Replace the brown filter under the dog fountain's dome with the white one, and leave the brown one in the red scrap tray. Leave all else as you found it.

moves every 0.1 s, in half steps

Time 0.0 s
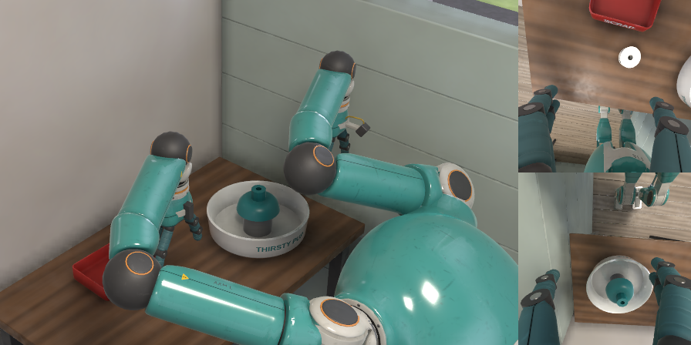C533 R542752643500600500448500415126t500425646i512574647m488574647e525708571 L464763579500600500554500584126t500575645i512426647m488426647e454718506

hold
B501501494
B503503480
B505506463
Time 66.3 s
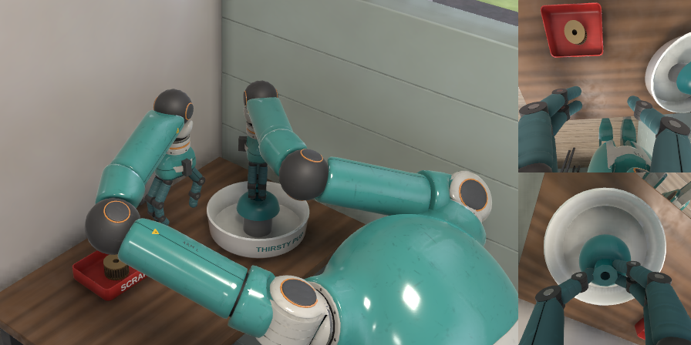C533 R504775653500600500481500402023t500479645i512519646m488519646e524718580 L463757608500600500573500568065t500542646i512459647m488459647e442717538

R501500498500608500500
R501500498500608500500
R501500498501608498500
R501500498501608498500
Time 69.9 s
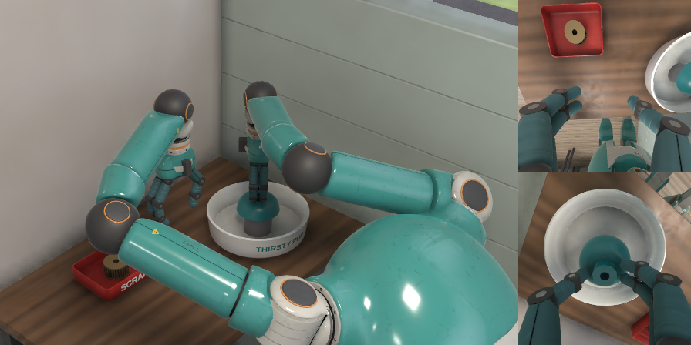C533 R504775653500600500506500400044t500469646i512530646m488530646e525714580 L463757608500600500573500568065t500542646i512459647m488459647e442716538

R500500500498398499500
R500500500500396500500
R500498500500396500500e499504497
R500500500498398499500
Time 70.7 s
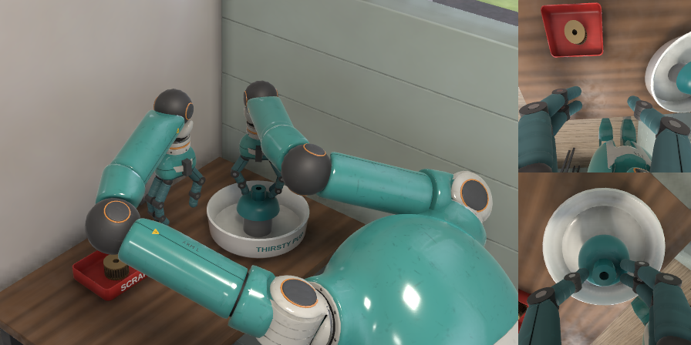C533 R504775653500600500600500504044t500469646i512530646m488530646e525715581 L463757608500600500573500568065t500542646i512459647m488459647e442716538

R500500500500408500500
R500500500500420500500e498506499
R500500500500442500500
R500500500500464500500t500504500i500497500m500496500
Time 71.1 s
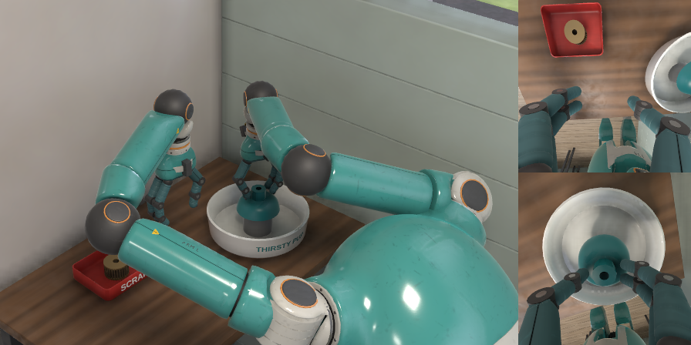C533 R504775653500600500584500554044t500469646i512530646m488530646e525715580 L463757608500600500573500568065t500542646i512459647m488459647e442717538

R500500500500480500500t500512500i500489500m500489500
Rt500512500m500489500
Rt500512500i500489500m500489500
R500500500500502500500t500503499i500501500m500500499
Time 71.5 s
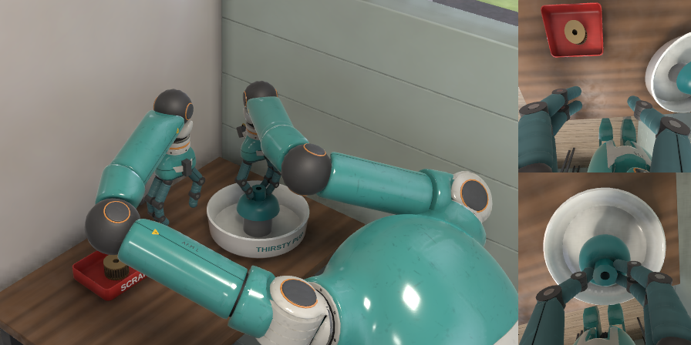C533 R504775653500600500581500558026t500477647i512520647m488521647e525715580 L463757608500600500573500568065t500542646i512459647m488459647e442717538

R502500501500508500500t500511495i500496498m500494497
R502502501500520500500t500520490i500489495m500487494
R502502501500540500500t500524489i500485494m500483494
R502500501500562500500
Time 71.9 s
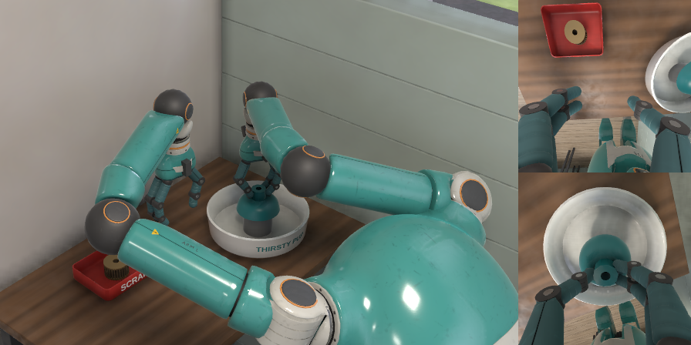C533 R504775653500600500592500540023t500479645i512519645m488520646e524716580 L463757608500600500573500568065t500542646i512459647m488459647e442717538

R502500501500580500500t500524490i500485495m500482494
R502500501501592498500
R502500501501598498500
R503500499500600500500
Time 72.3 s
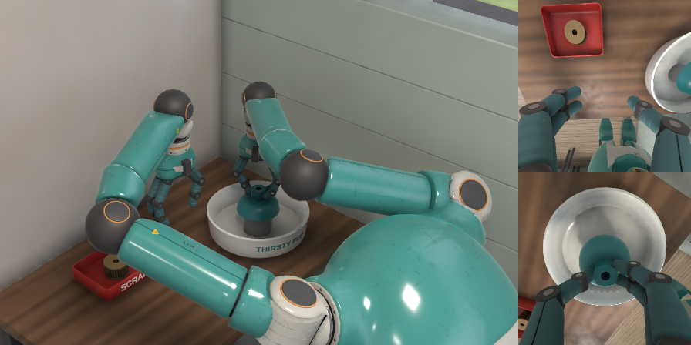C533 R504775653500600500596500473023t500479645i512519645m488520646e524718580 L463757608500600500573500568065t500542646i512459647m488459647e442717538

R503500499502600501500
R503500499500598500500
R503500499500598500500
R503500499500600500500
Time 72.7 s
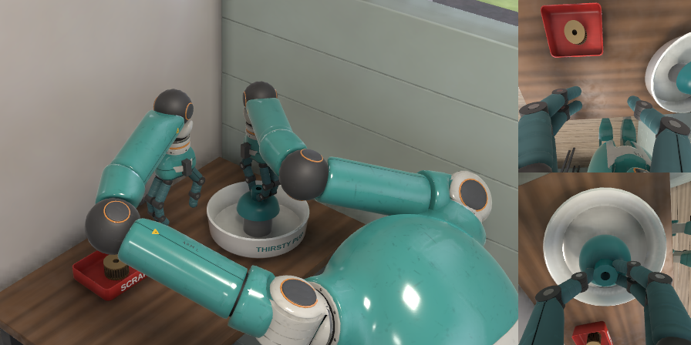C533 R504775653500600500553500415023t500479645i512519645m488520646e524718580 L463757608500600500573500568065t500542646i512459647m488459647e442717538

R503500499500600500500
R503500499500598500500
R501500498500598500500
R501500498500600500500
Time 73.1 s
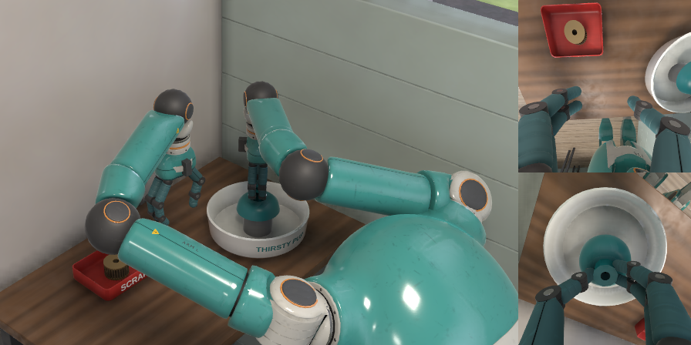C533 R504775653500600500482500402023t500479645i512519645m488520646e524718580 L463757608500600500573500568065t500542646i512459647m488459647e442717538

R501500498500600500500
R501500498500598500500
R501500498500598500500
R499500497500598500500
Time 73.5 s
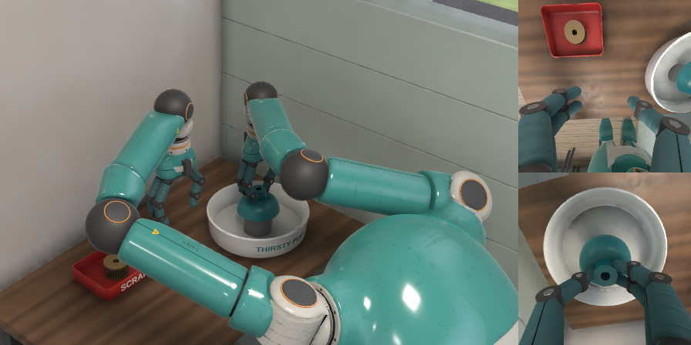C533 R504775653500600500420500440023t500479645i512519645m488520646e524718580 L463757608500600500573500568065t500542646i512459647m488459647e442717538

R499500497501594498500
R499500497501588498500
R498500499502578501500
R498500499502566501500
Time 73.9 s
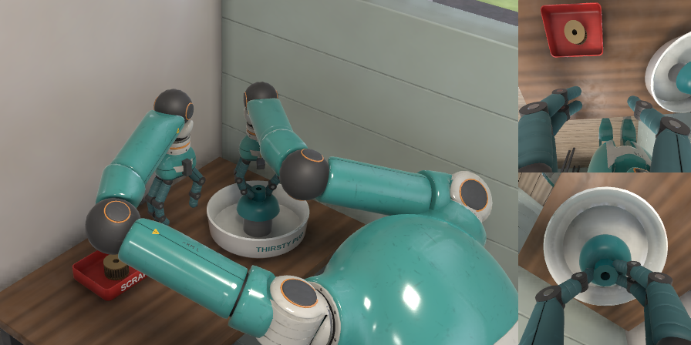C533 R504775653500600500400500498023t500479645i512519645m488520646e524718580 L463757608500600500573500568065t500542646i512459647m488459647e442717538

R498500499500556500500
R498500499500550500500
R498500499500542500500
R498500499500534500500
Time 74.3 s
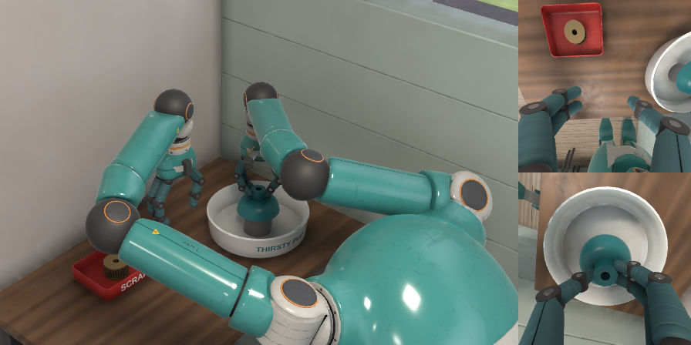C533 R504775653500600500405500533023t500479645i512519645m488520646e524718580 L463757608500600500573500568065t500542646i512459647m488459647e442717538

R498500499500526500500
R500500500500520500500
hold
R498500499500504500500
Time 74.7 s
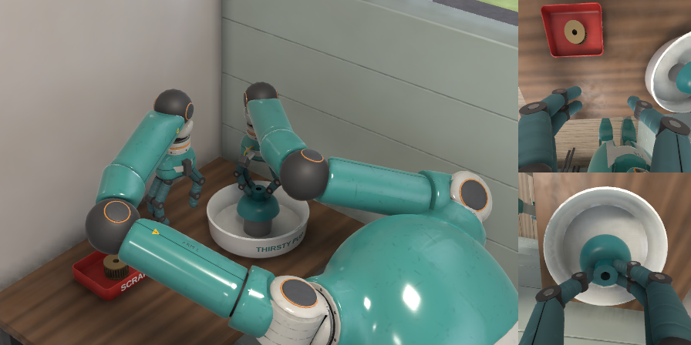C533 R504775653500600500410500543023t500479645i512519645m488520646e524718580 L463757608500600500573500568065t500542646i512459647m488459647e442717538

hold
hold
R498500499500498500500t500518493i500489497m500486496
R500500500500496500500t500506498i500496499m500495499
R500498500500494500500t500499500i500501500m500501500
